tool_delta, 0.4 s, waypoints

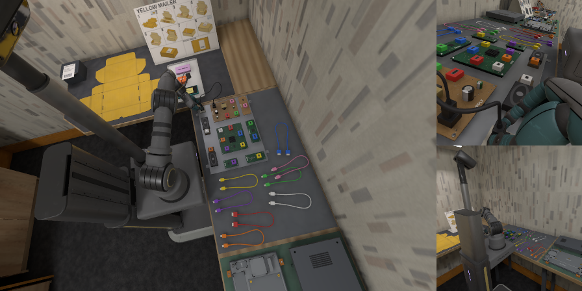R -198 866 599, 57 82 8, 19 -4 -98, 3, tips 14 27 104, 14 47 105, 6 37 53. Base. Camera 903, -11 91 39, 99 12 0

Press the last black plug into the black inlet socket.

R505498494499500498504t500497500i500503500m500500500
